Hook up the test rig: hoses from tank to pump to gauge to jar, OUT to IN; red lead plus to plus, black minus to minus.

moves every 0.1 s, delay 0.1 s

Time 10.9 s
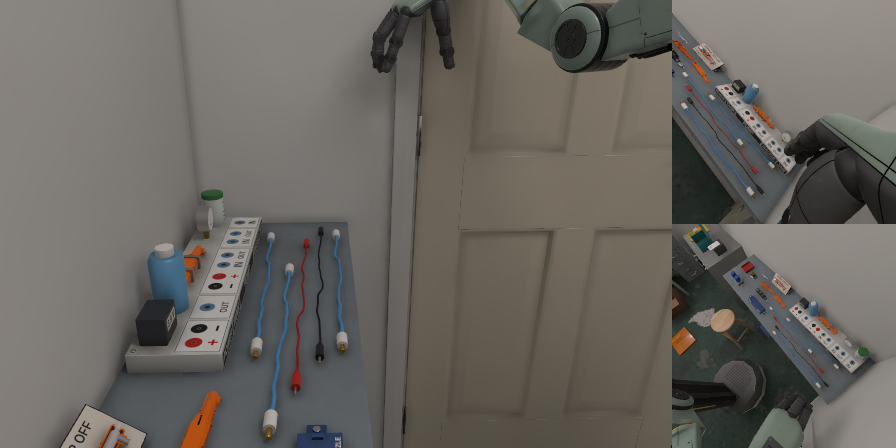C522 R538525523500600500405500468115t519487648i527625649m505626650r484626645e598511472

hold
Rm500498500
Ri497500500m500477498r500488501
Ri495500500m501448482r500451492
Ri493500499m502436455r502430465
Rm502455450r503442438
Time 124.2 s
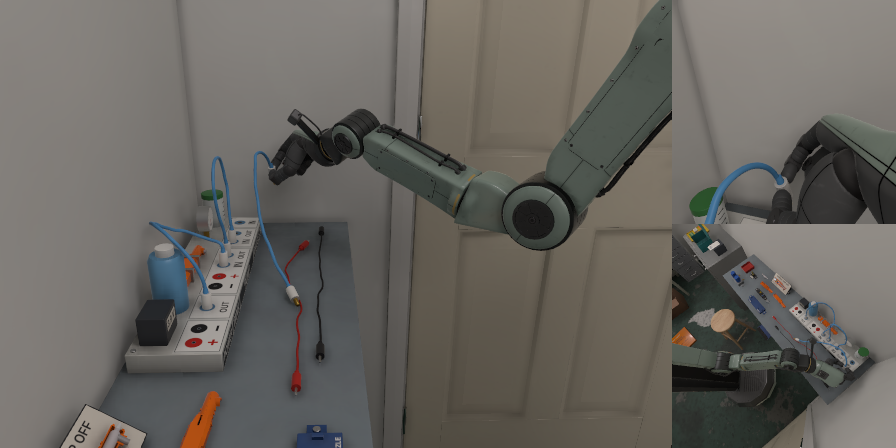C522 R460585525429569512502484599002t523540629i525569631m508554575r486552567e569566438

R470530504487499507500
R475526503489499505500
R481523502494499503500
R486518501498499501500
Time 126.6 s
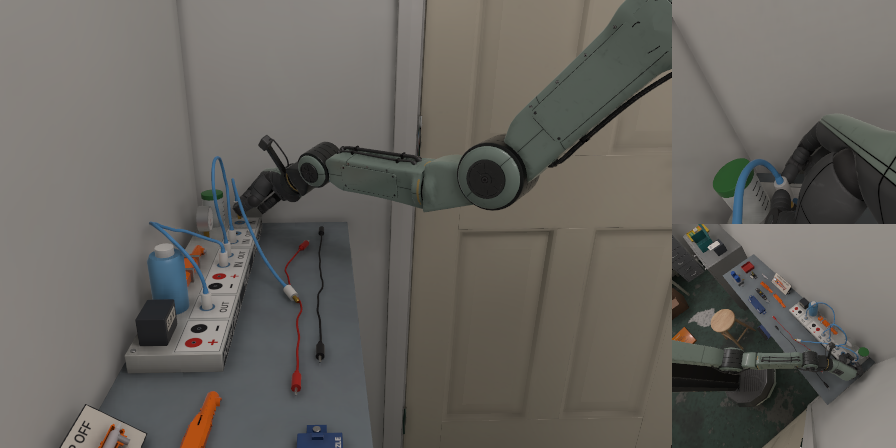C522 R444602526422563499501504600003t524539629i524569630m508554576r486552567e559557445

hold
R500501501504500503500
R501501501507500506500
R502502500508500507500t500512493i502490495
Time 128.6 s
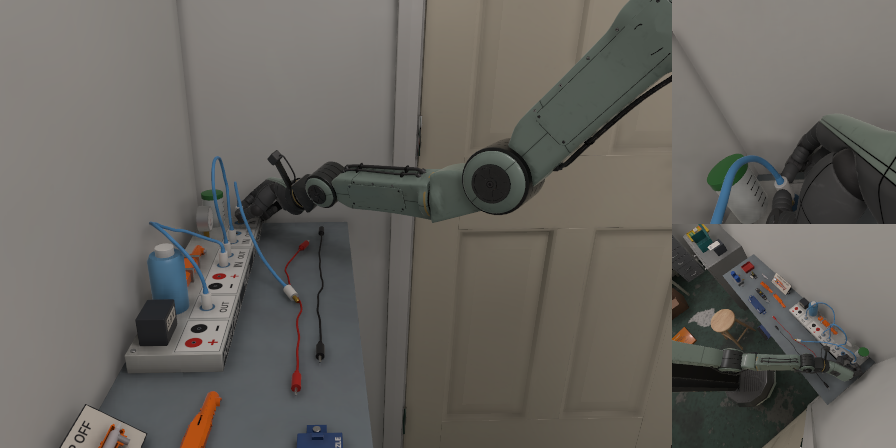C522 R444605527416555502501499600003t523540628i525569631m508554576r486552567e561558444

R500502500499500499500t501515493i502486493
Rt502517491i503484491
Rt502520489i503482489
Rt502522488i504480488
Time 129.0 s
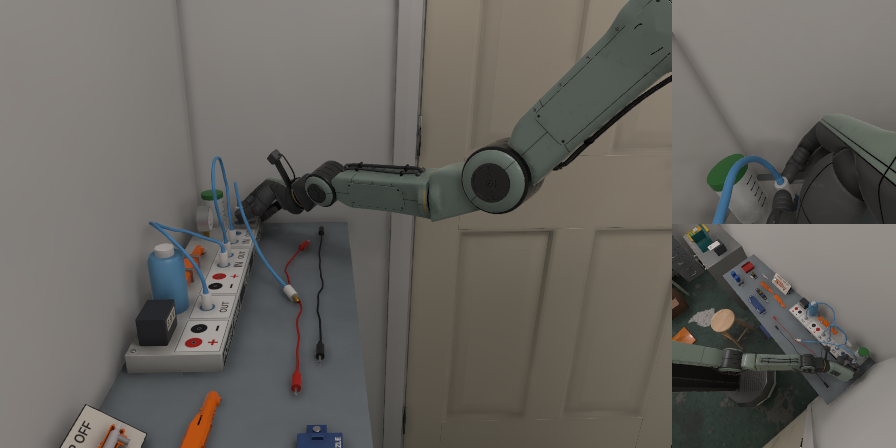C522 R444605527417555501501500600003t523540628i524569631m508554576r486552567e560558445

Rt503524486i505478486
R500504500t503525485i503478485
R500508501
R500509500
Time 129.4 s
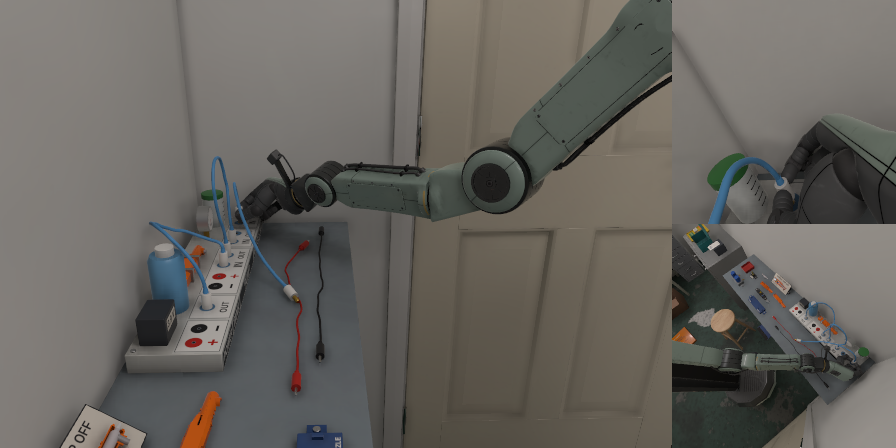C522 R444605527416555501501499600002t523540629i524569631m508554576r486552567e560558445

R500511499
hold
hold
R500504499
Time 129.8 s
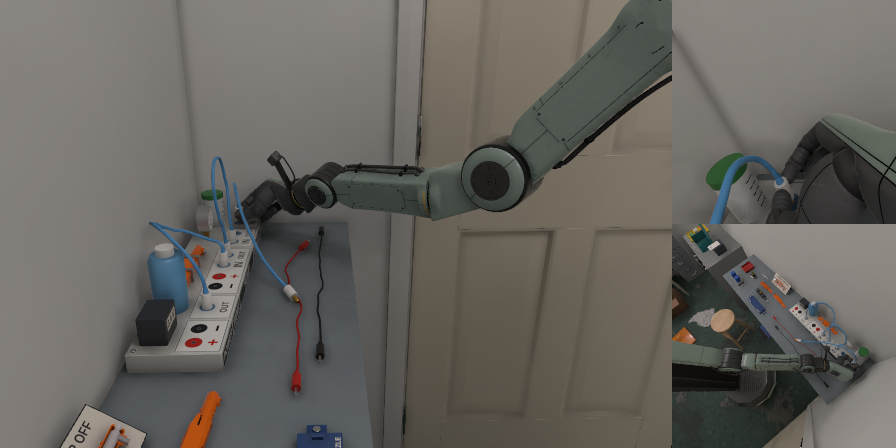C522 R444605527417555502501499600002t524540629i525569631m508554576r486551567e560558445

R500498499
R500496499
Rt502524485i504479486
Rt503524485
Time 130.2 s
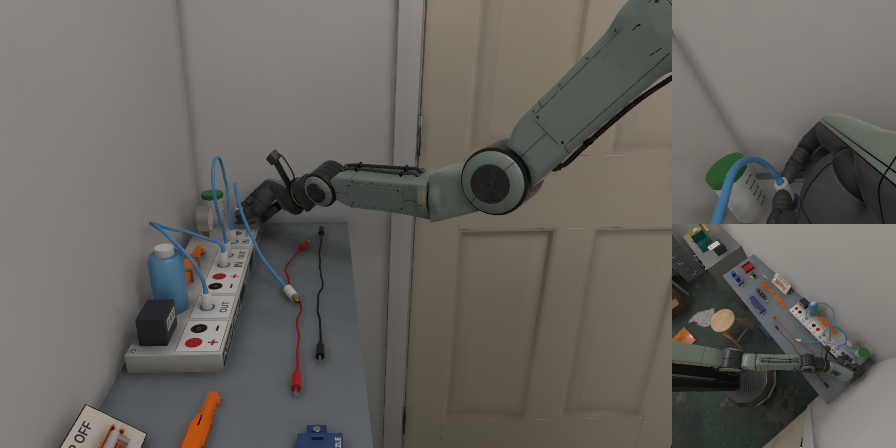C522 R444605527417556501501500600002t523540629i524569631m508554576r486552567e561559444

hold
R500501501t503519489i503482489m500501499r500501499
Rt503515492i502485491m500501497r500501498
R500502500t503512494i502488493m500501498r500501499
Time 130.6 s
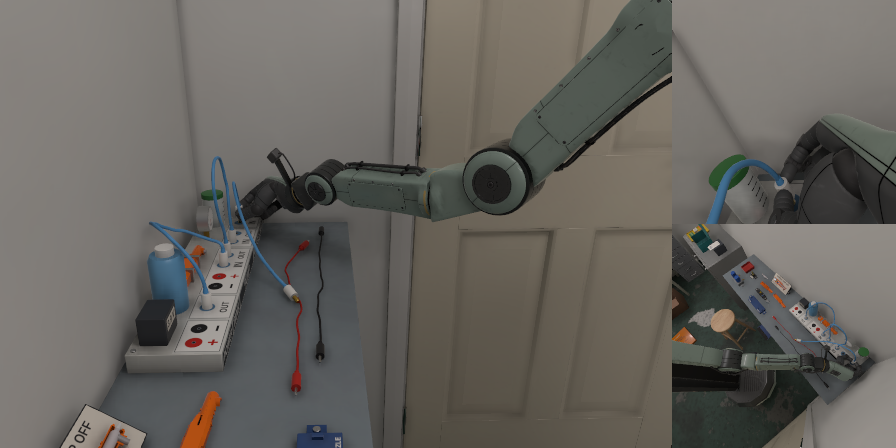C522 R444604526417555501501500600002t522540628i524569631m508554575r486552566e561559444

R501504500t502514492i502486492m500499500
R500505501t502517491i502484490r500500501
Rt502515492i503487492m500500501
R501504499t502518490i504484490m500500501
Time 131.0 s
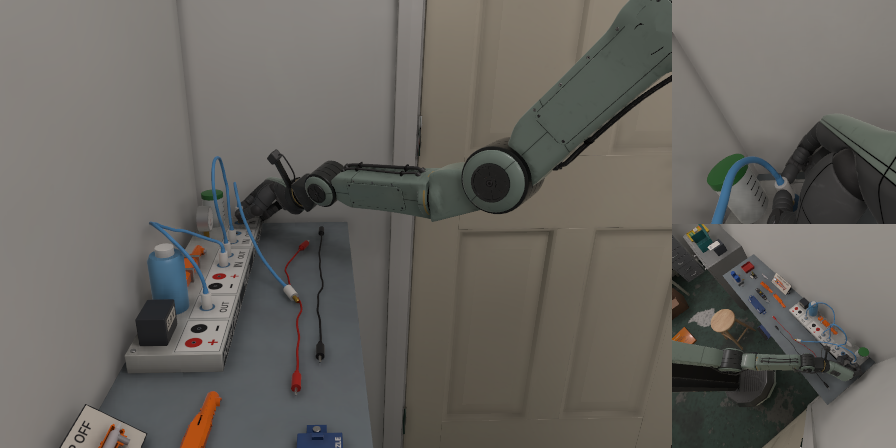C522 R444605527416555501501500600002t523540628i524569631m508554574r486553566e560558445

R500507499t502521488i504481488
R500508500t502523487i504479487r500499501
R500510500t503526485i505477484
R500512500t503528483i506475482
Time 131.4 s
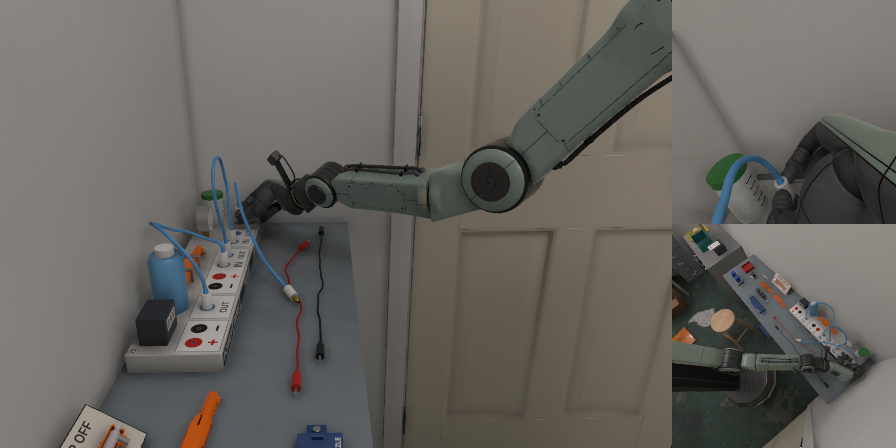C522 R444605527416555502501499600002t523540628i525569631m508554575r486552567e560558445

R500514500
Rt503528482
R500514499t503528482i506474481
hold
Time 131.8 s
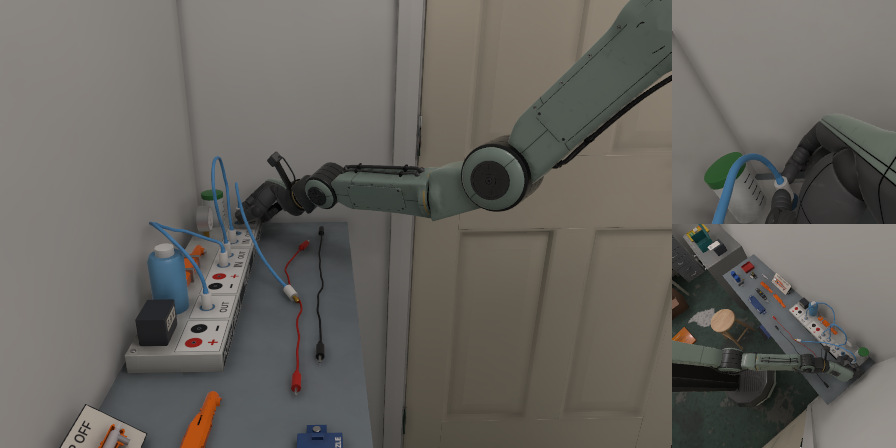C522 R444606527417556502502498600002t524540629i524569631m508554575r486551566e560558445

hold
hold
R499504498
R499498498
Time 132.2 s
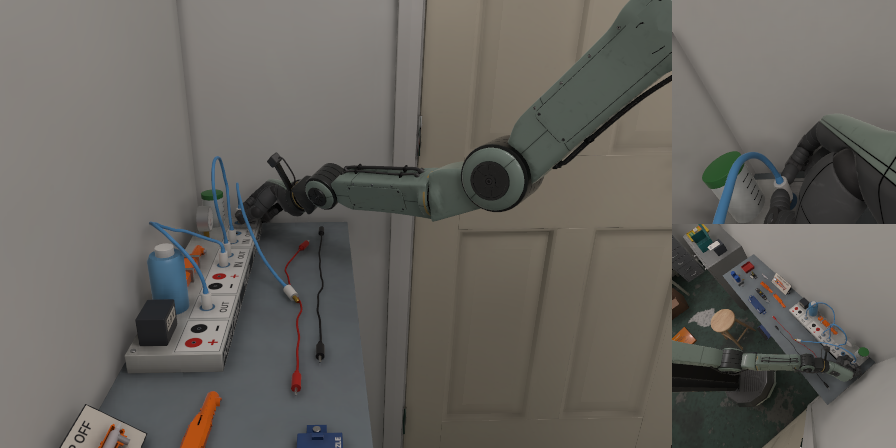C522 R445606527417556502502498600002t525540629i525569631m508554575r486551567e560558445

R498497499
hold
hold
R499500499t501526483i505476483
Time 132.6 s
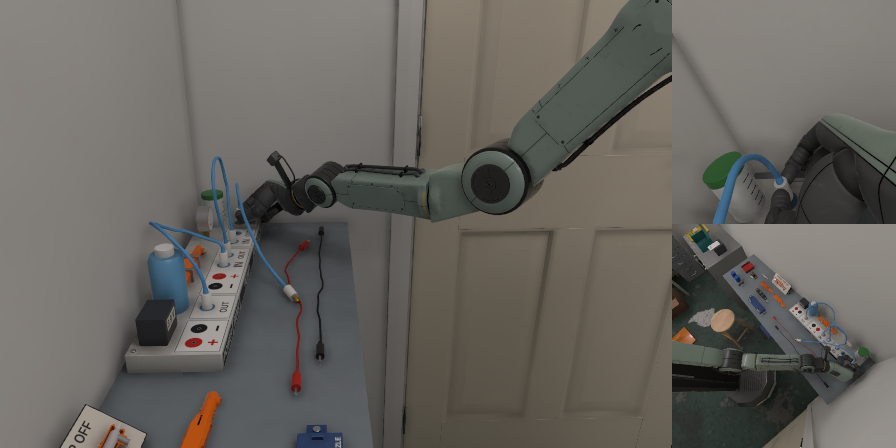C522 R445606527417556502502500600002t524540629i525569631m508554575r486551567e560559445

R499501499t501520488i504481488
R498502499t500507497i501493497
Rt500499500i501500500
Ri500501500
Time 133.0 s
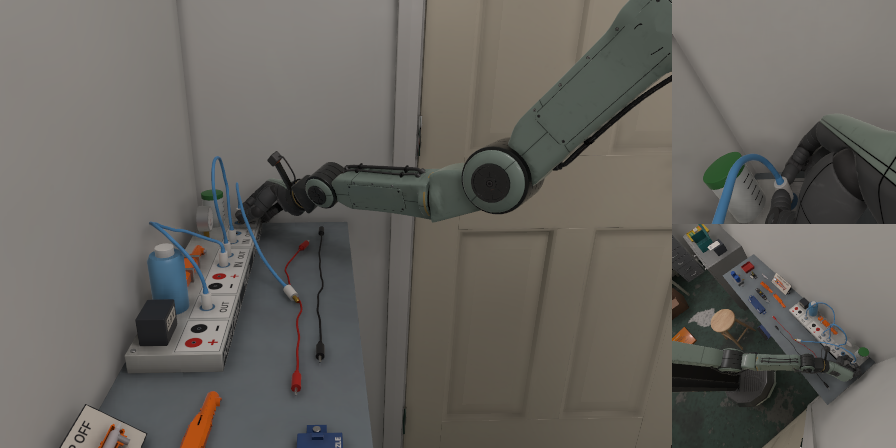C522 R445606527417555502502499600003t524540629i524569631m508554575r486551567e560558445

Rt501499500
Rt500499500i499501500
Rt500497500i500503500
Rt499496499i499506499m500499504r500498503
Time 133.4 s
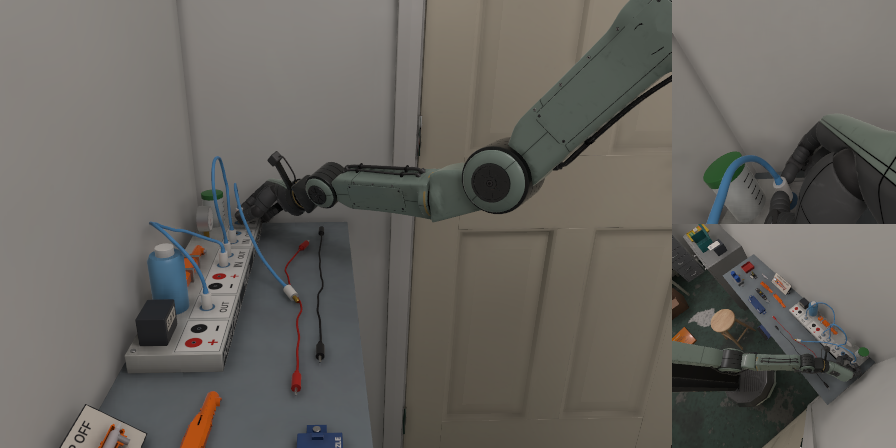C522 R445606527417556502502499600006t524537630i524571631m508554575r486551567e560558445

Rt499498499m500498508r501496505
Rt499501500i500502500m500499510r500498510
R498501500500499500500t499502500m500499508r500499509
R497496501500499494500t499502500i500499500m499500506r500500509
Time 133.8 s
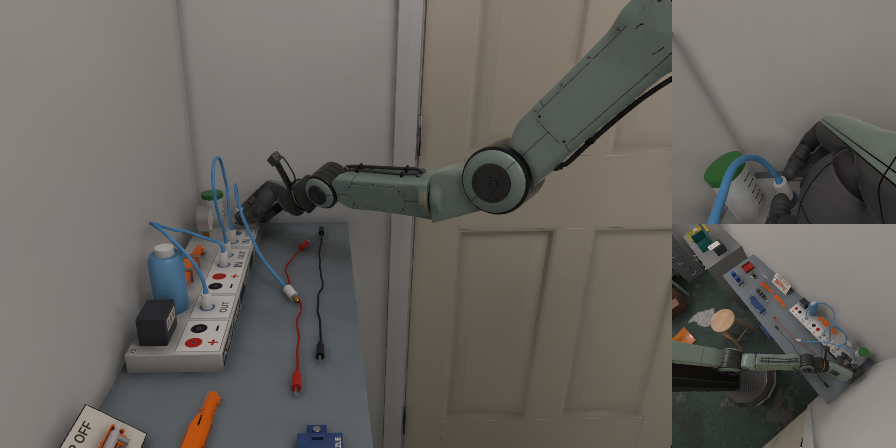C522 R445606526417556502502499600008t523536629i524576631m508552586r487548576e561559444

R495491501499500488500r500500508
R495487500499500486500m500501502r500501506
R498488499499499486500r500501500
R500491501500499491500r500501497
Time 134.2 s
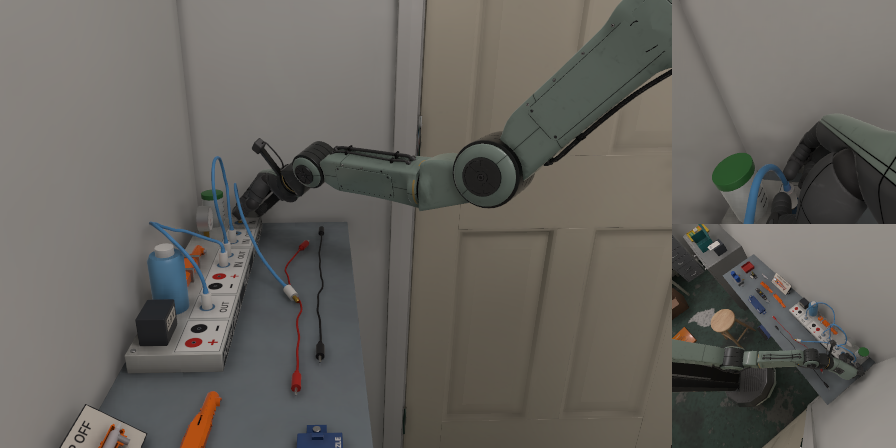C522 R443602526430571501501500600007t523537629i524575631m508552589r487548583e556555446

R500497501
R500501500500500499500
R499500499i500498500
Rt500504500i501495500
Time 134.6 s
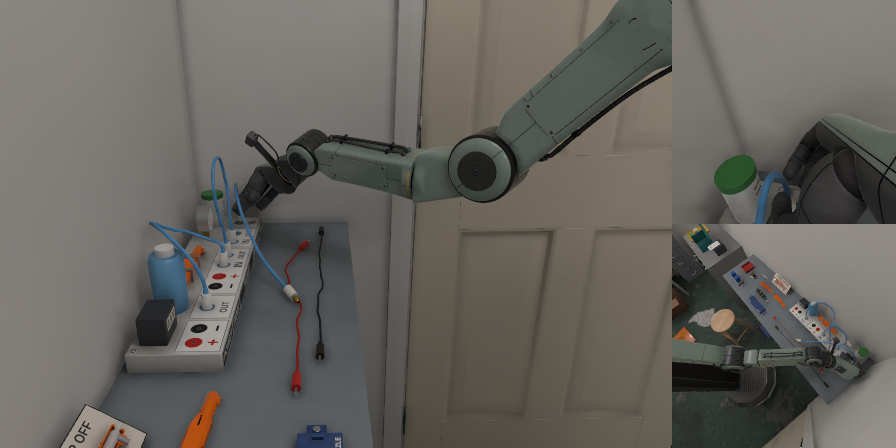C522 R444601527432573500501500600007t523537629i524575631m508553589r487549580e555554446

hold
Rt500504500i501495500
Rt499503500i500495500
Ri500495500
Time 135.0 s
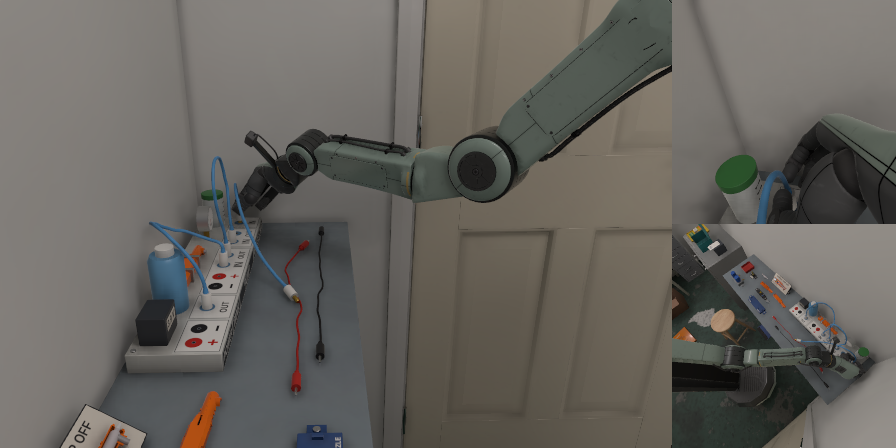C522 R444601526432573501501500600000t522542629i525568631m508553589r487549580e555554446

Rt500498500i501495500
Ri501495500
Rt501507497i501494497m500500499r500500498
Rt501514494i501491494m500500496r500500496
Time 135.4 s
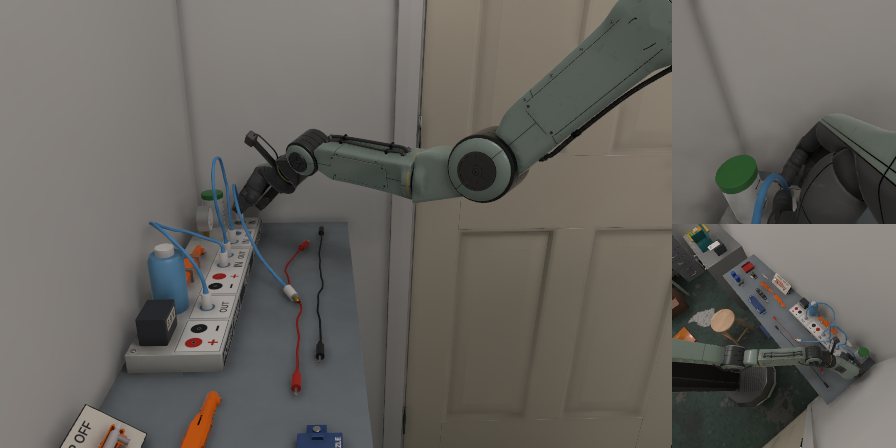C522 R444601526432573501501500600000t523541629i525563631m508553589r487549580e555554446

Ri502491494
R499501500m500500496r500500496
R499504500t501512495m500500496r500500497
R500506500i500490494m500500496r500500497
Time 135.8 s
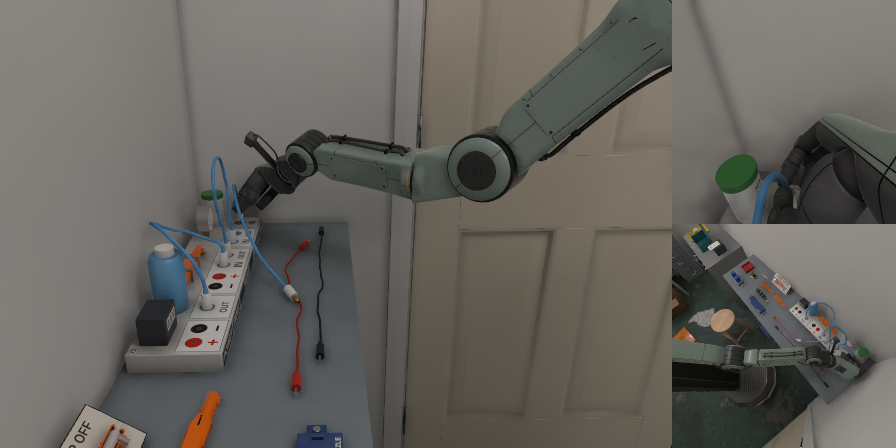C522 R443602527432573501501500600000t523544628i527563630m508553584r487549574e555554446

R500509500t500513494i500489494m500500496r500500497
R500512500t501515492i502487492m500500496r500501497
R501515500t501517491i503485491r500501497
R502517500t502519490i503483489m500500497r500501497
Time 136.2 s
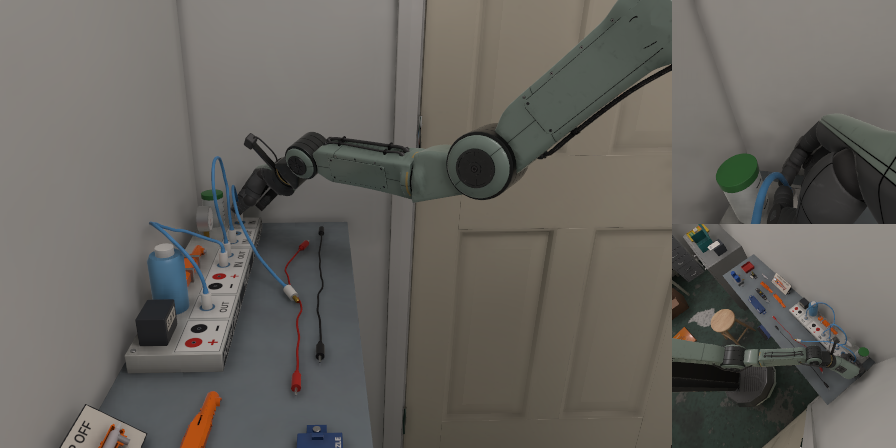C522 R443602527431573501501500600000t524545627i526563629m508553579r487550571e554553447

R502518499t502521489i503481488m500501497
R502519499t502522488r499501498
R502520499t502521489
R502516500r500502499
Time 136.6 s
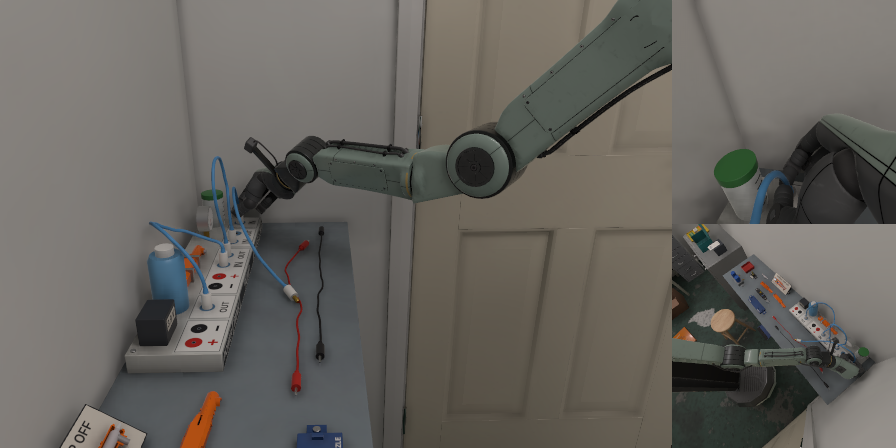C522 R443604526431573501501499600000t524545626i526563628m508554576r486551568e554553447

hold
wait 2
R502508500
R502501500
R502498500
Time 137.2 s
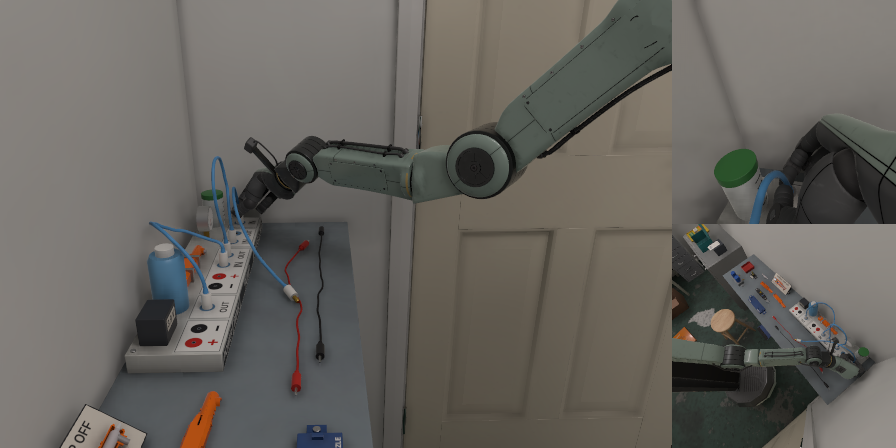C522 R443604526432573501501500600000t524545627i526563629m508554576r487552567e554554446

R501498500
Rt501515492i502488492m500499503r500498503
Rt500502498i500501498m500499507r500497508
Rt499493501i498511501m500497510r500499508
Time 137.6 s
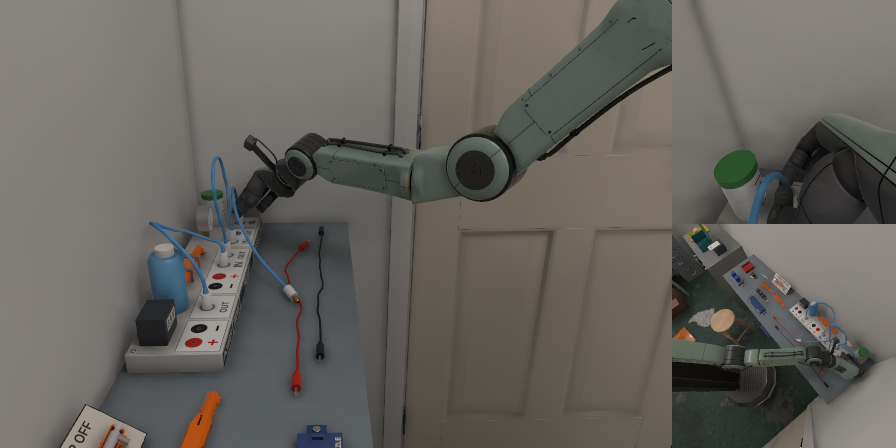C522 R443603526432573501501500600000t524545628i526564629m508553577r487551569e555554446

Rt499492501i498513501m500499509r500498508
R501499501t499492501i498511501m499501507r500499505
Rt499496501i499504501
Rt500499500i499500500m500501502
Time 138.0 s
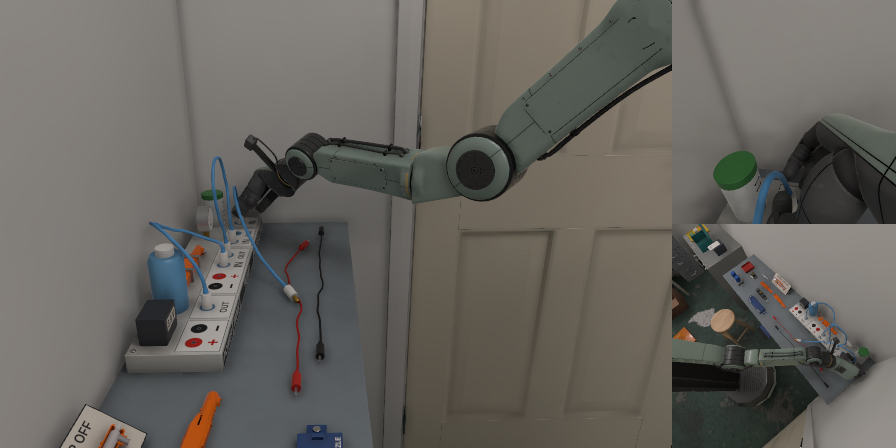C522 R444603527432573501501500600009t522537628i524577630m508552589r487548579e555554446

Rt500501500
Ri500499500
Ri500499500
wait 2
R506498500t500498500i500502500
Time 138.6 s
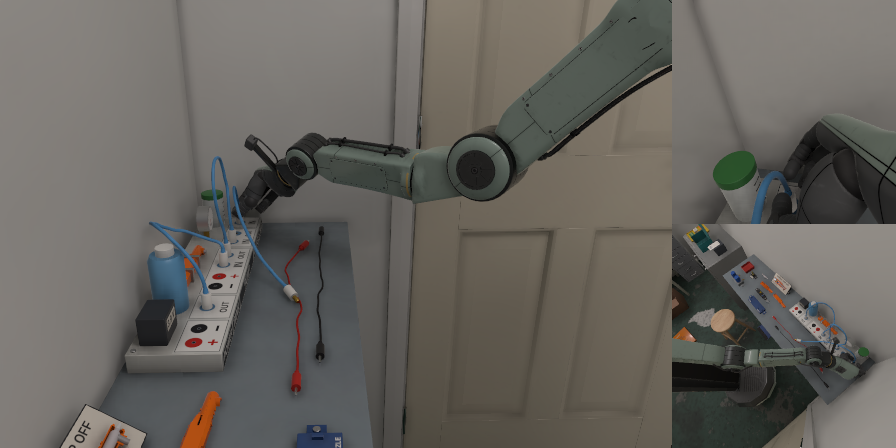C522 R443603527432573501501500600008t522537629i523576631m508553590r487549579e555554446

R513495500
R521493500t500498500
R527490500
R529488500
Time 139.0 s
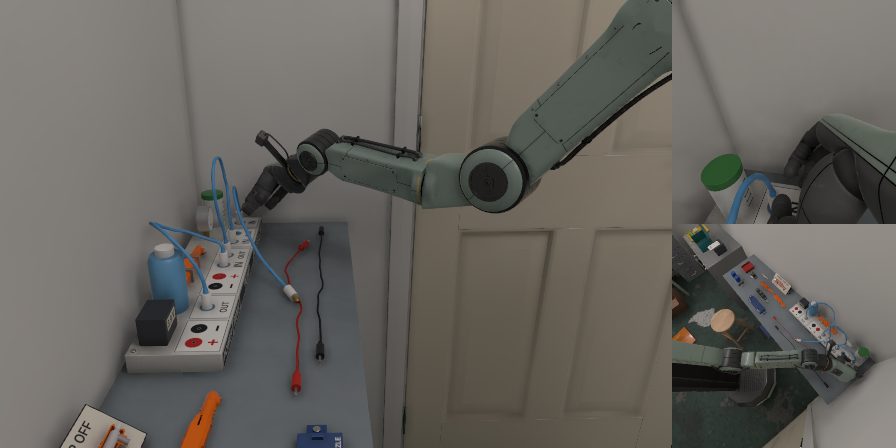C522 R452600527432573501501500600011t522535629i523578631m508553590r487549579e562560443

R528487499
R524489498500498500500
R519492496500495500500
R515494492501492500500
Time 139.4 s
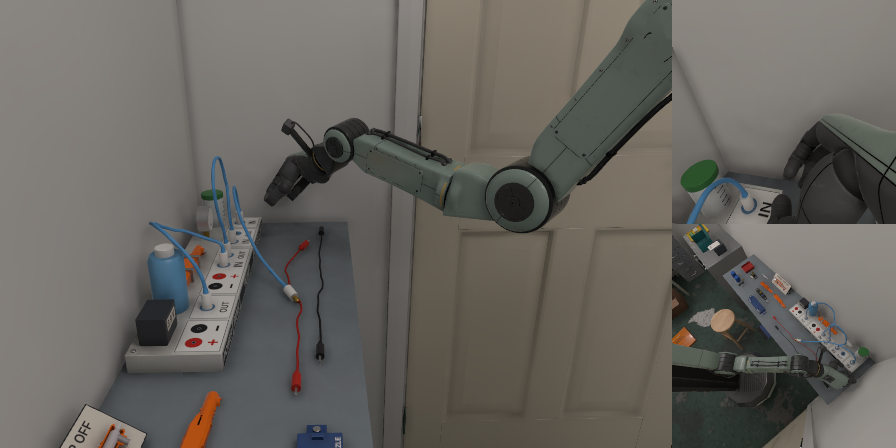C522 R463595525432573499498500600011t522535629i523578631m508553590r487549579e571565440

R513495488501489500500
R511497484501486500500
R509499482501483500500
R506500481501482500500
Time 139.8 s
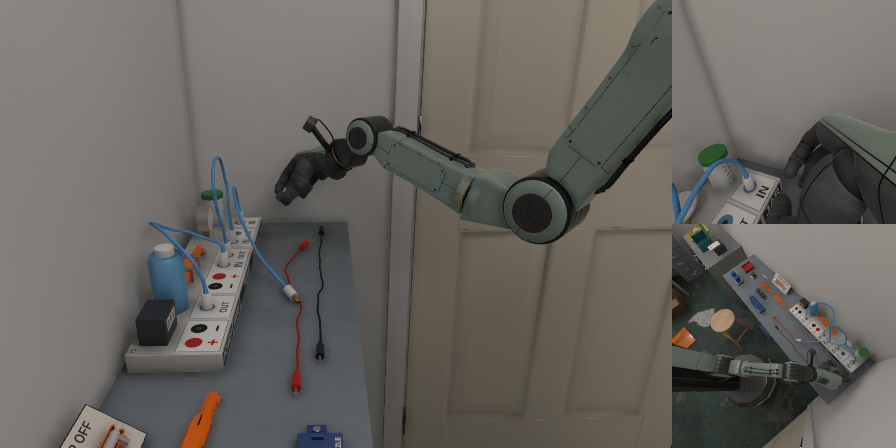C522 R468594518434574486477498597011t522535629i523578631m508553590r487549579e577569438

R504500483501483500500
R504501483501484500500
R504500483501484500500
R504500483501484500500
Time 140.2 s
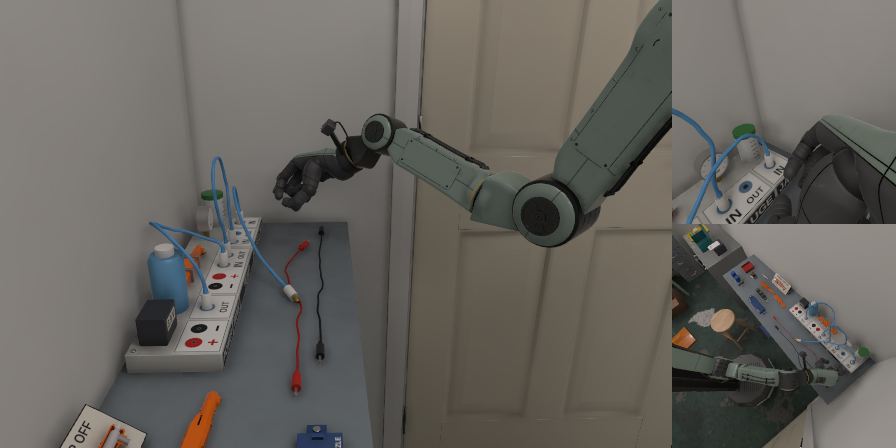C522 R470594510439574472454496589011t522535629i523578631m508553590r487549579e580569439

R504501483501484500500
R503502483501484499500
R503502483501484499500
R503502483501485500500
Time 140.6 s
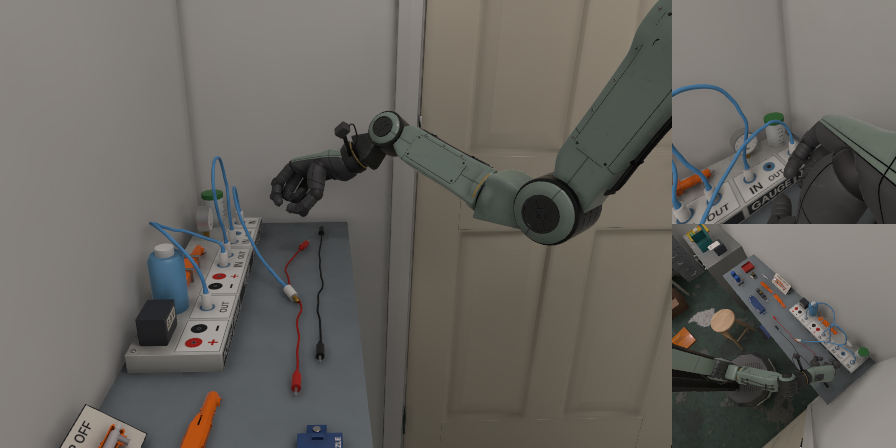C522 R472594501448576460434494575011t522535629i523578631m508553590r487549579e580569440

R503503483501485500500
R502503483501484500500
R502503483501484499500
R502504483501485499500
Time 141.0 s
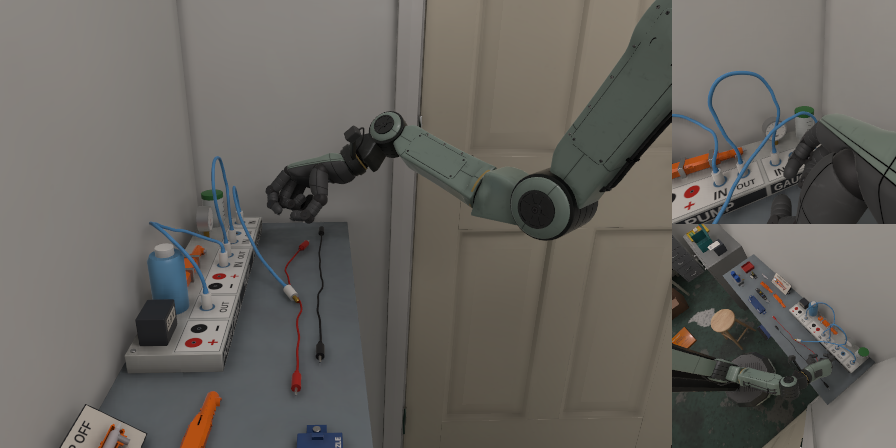C522 R473596493459577451418493557011t522535629i523578631m508553590r487549579e579568443

R502505482501485500500
R501505481501484500500
R501505482501484499500
R501506482501484499500
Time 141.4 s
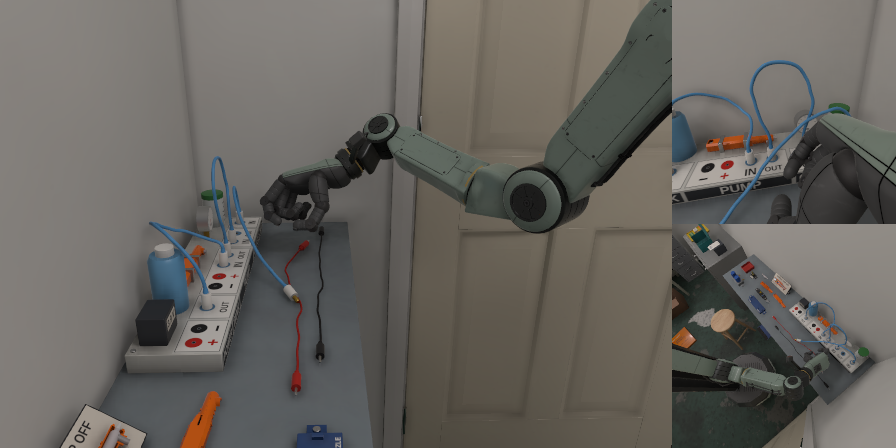C522 R475598485472578444407493536011t522535629i523578631m508553590r487549579e576566445

R501507482501485500500
R501506482501485500500
R501507482501484499500
R500508482501484499500
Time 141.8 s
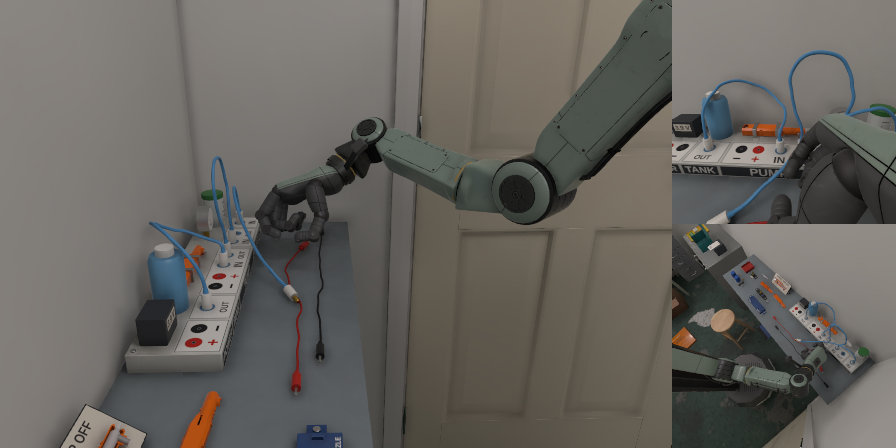C522 R476601476487579441401493512011t522535629i523578631m508553590r487549579e572563448

R500508482502485500500
R500508481502485500500
R500508481501485500500
R501508481501485499500
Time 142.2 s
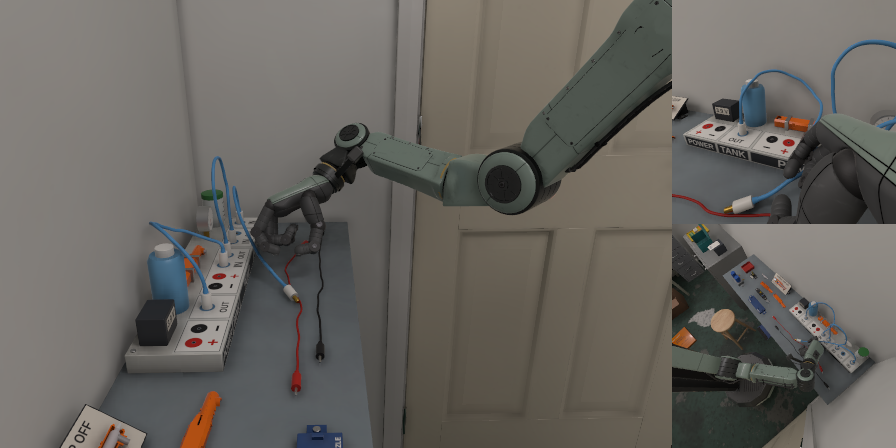C522 R476605468501581441401493489011t522535629i523578631m508553590r487549579e567560449

R500508481502484499500
R500509481502484500500
R500508482501485500500
R500506484501488499500
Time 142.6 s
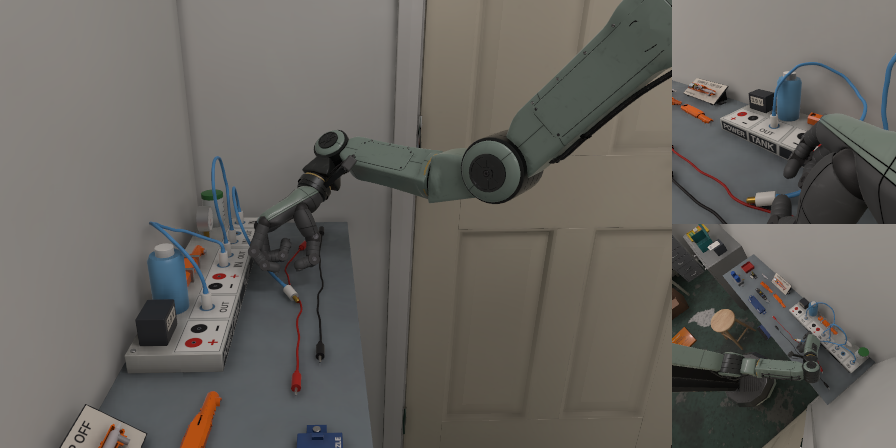C522 R477609460515582445406494465011t522535629i523578631m508553590r487549579e560555450

R500504488501491499500
R501503493500495500500
R500501498500498500500
hold
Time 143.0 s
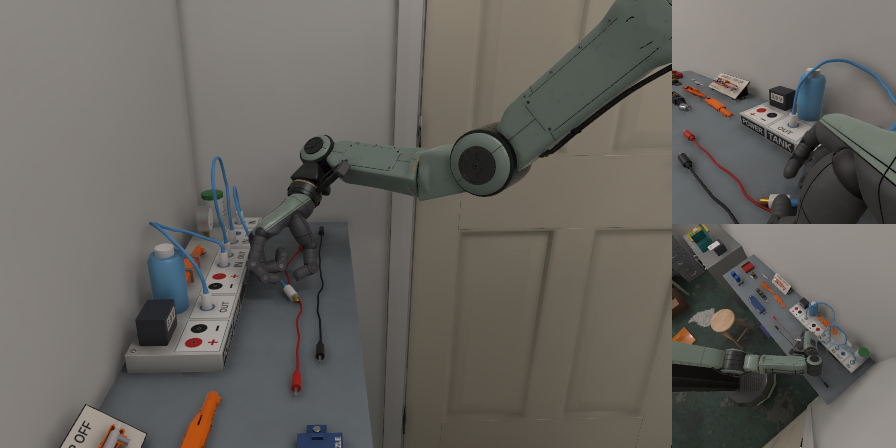C522 R477610456521582447410495457011t522535629i523578631m508553590r487549579e557553450

hold
R499507501499498500500
R498513501499496500500
R498513501
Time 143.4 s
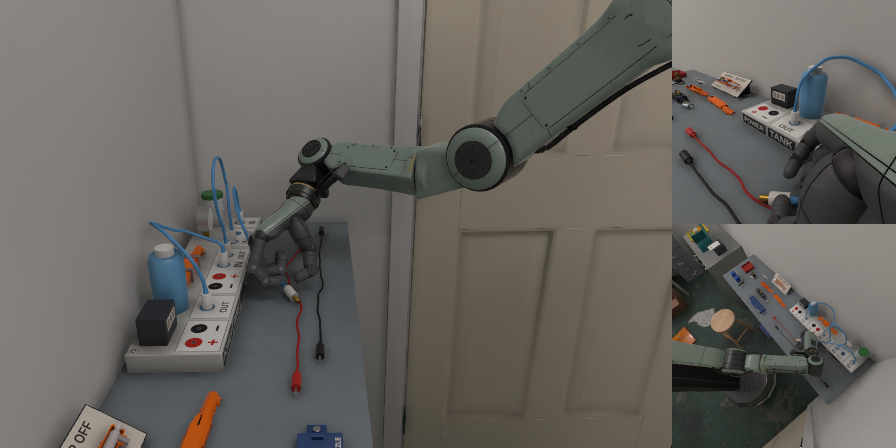C522 R477613456523582447411495454011t522535629i523578631m508553590r487549579e554550452

R499511500500499500500
R500509500
R500506500
R500503500
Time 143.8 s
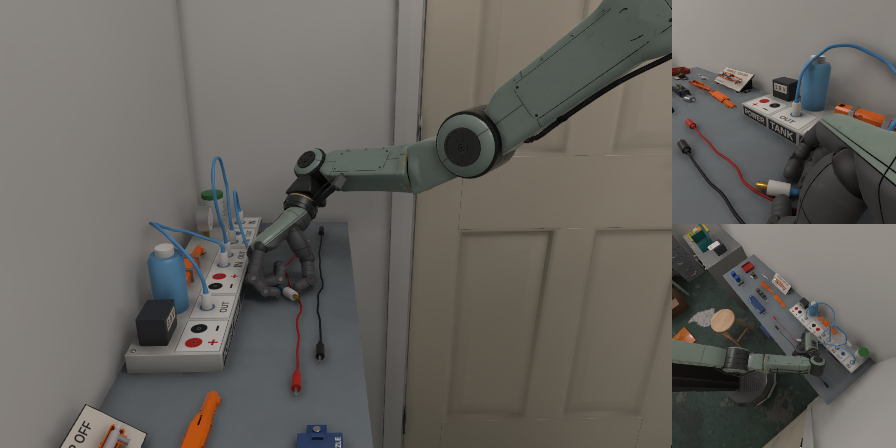C522 R477617457523582447412494453011t523535628i523578631m508553590r487549579e552547454

R500503500r500500501
hold
Rt499501501i500498500
Rt499504501i500495500
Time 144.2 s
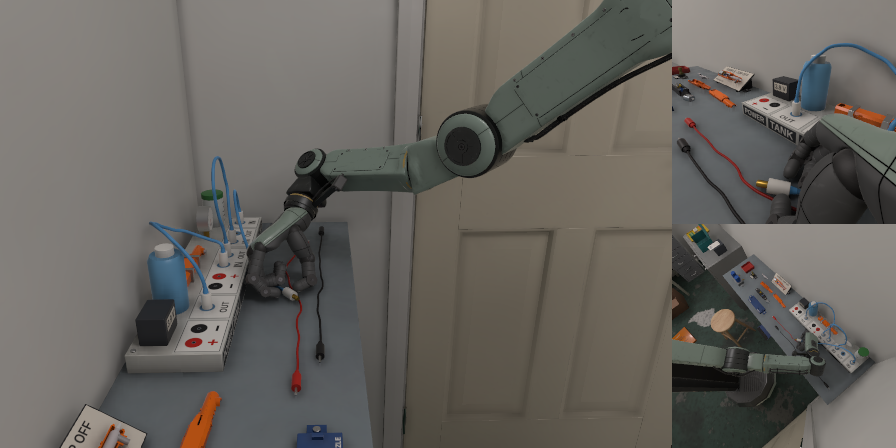C522 R477617457523582448412494453011t523535628i523578631m508553590r487548580e552547454

hold
Rt499499500i500495500
Ri501495500
Ri501495500
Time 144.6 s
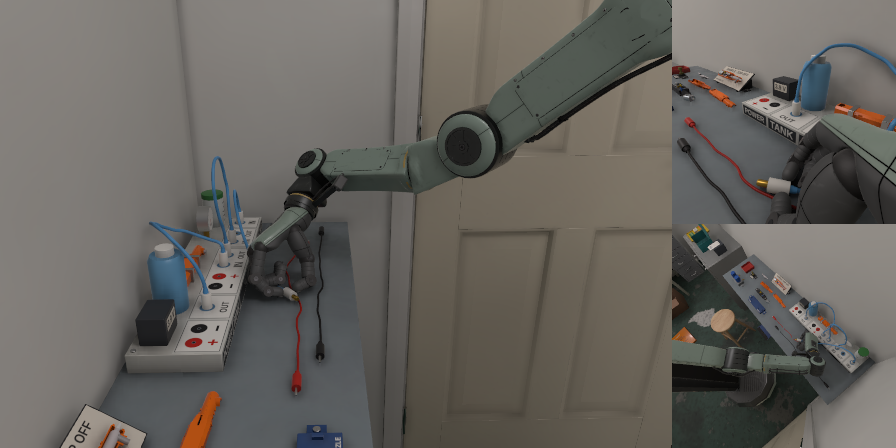C522 R477617457523582448412494453007t523536628i524572631m508553590r487548580e552548454

Ri501495500
Ri500495500
Rt499502500i500498499m500500499r500501500
Rt500511496i502490494m500500497r500500498
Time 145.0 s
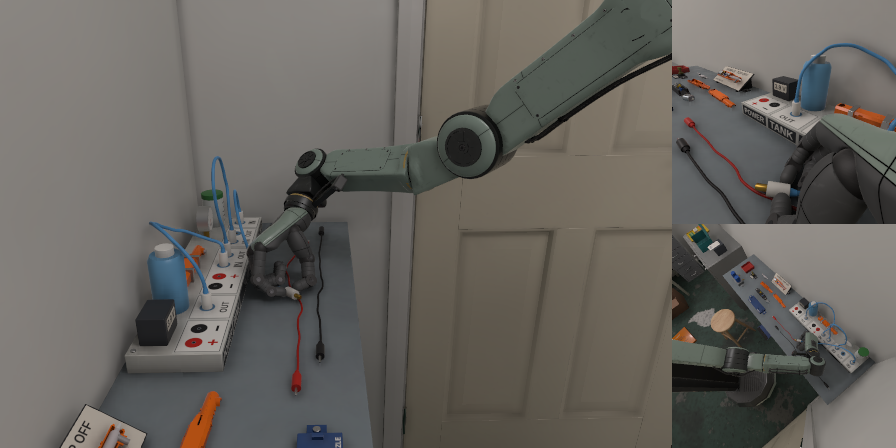C522 R477617457523582448412494453005t523536628i525567631m508553589r487548579e552548454

Rt501520492i504483489m500499496r500500496
Rt502523489i504480487m500500496
Rt502523489i505479487m500500496r500500497
Rt502523488m500500496r500500497
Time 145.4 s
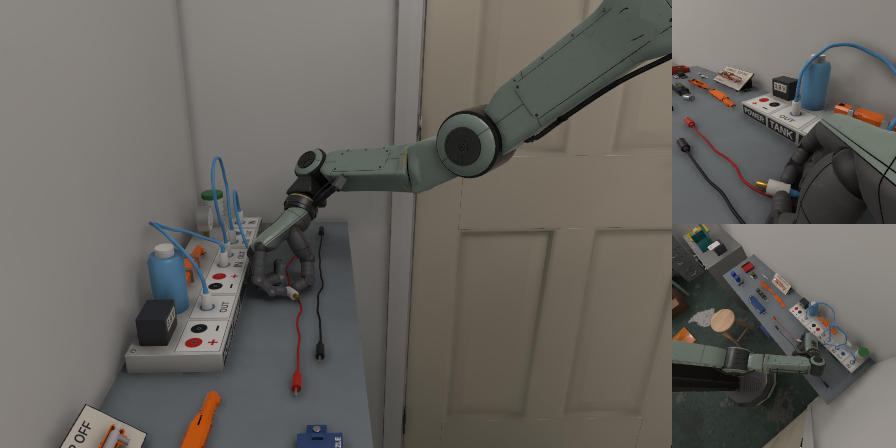C522 R477617457523582447412494453002t524538628i525566630m508553584r487549575e552547454

Rt502524488i505478486m500500496r500500497
Rm500500496r500501497
Rt501524487i505478485m500500496r500501497
hold
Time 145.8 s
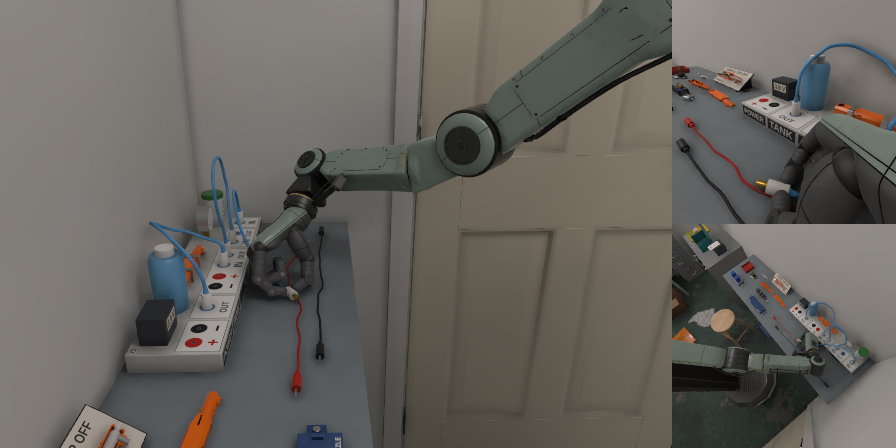C522 R477617457523582447412494453002t524539629i525566631m508553579r487549571e552547454

Rt501524487i505477485m500501497r500501497
hold
hold
Rt501525486i505477484m500501499r500502499
hold
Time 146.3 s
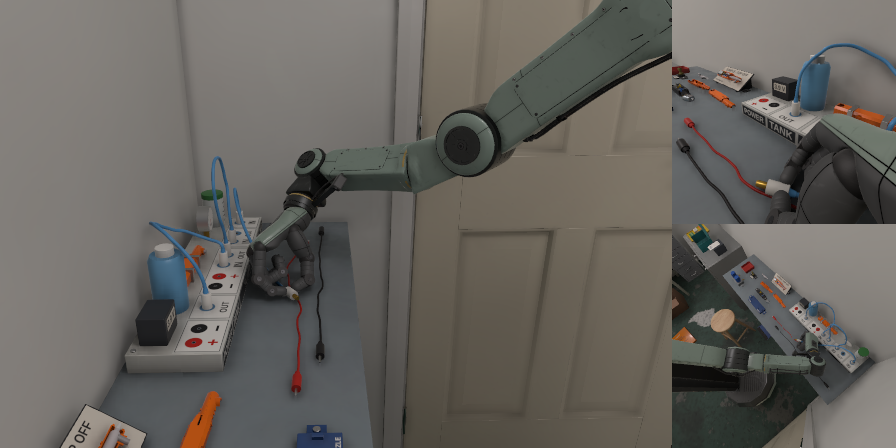C522 R477617457523582447412494453002t524539629i525566631m508554576r487551568e552547454

R501500499
R501496499
R501491499t501524487
R501488500t501521490i504481488m500500499r500500499
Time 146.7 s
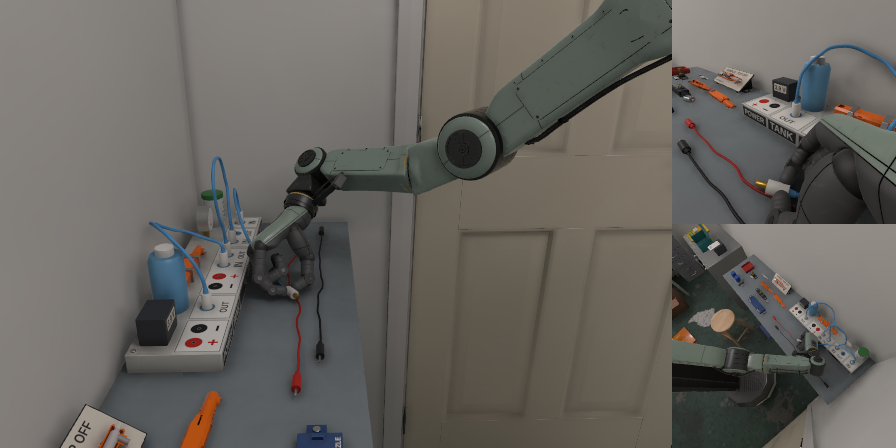C522 R477615457523582447412495453002t524539629i525566632m508554576r487552568e553549453

R502487501t500516492i503484491m500500498r499501498
R502487502t500513494i503487493
R501491502m500500499r500500499
Rm500500501r500499501
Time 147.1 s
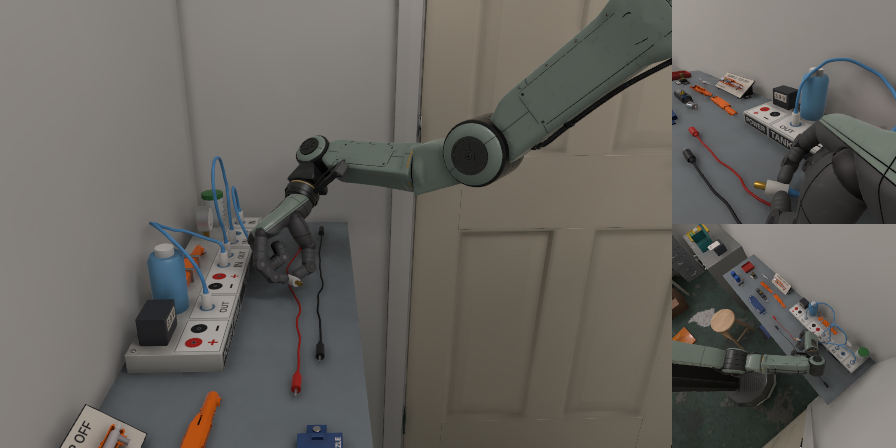C522 R478610457523582447412495453002t522538630i533565632m508554574r486553566e555551452

hold
hold
hold
R502503498502505502500
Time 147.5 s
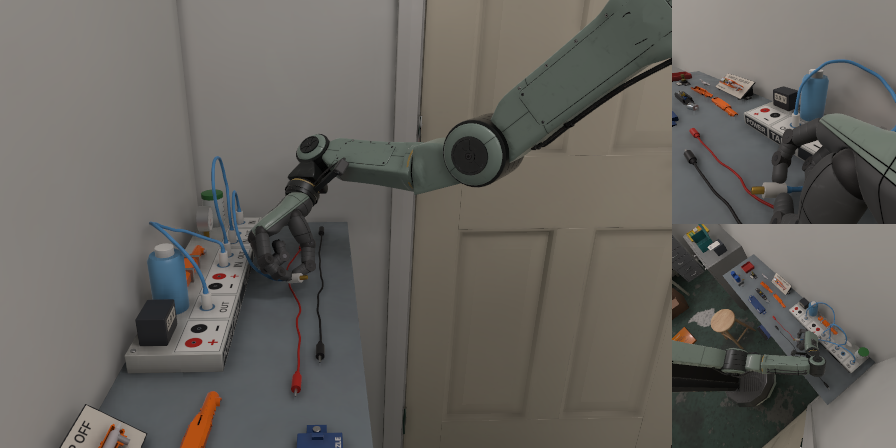C522 R478610457523582447412495453001t520539630i534564632m508554575r486552567e555550452

R504506495503511503500
R506508493503514504500t504515492i493489493m500500501
R506508493503515505500t504517491i494487492
R505510494503512504500t504519490i496484489
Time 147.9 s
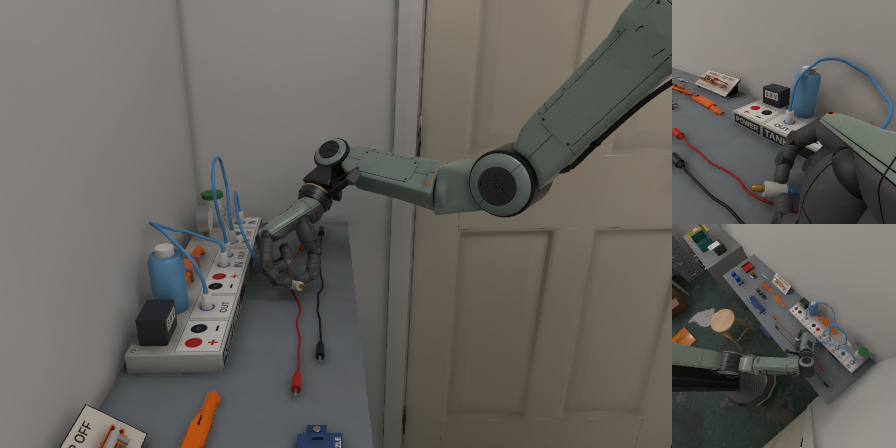C522 R479613455508585449405491471002t520539630i526566633m508554576r486552567e568563442

R503511496502507502500t504521489i504479485
R501509499t504523487i506476482
Rt503518491i504480486m500500499
Rt501509496i502490494
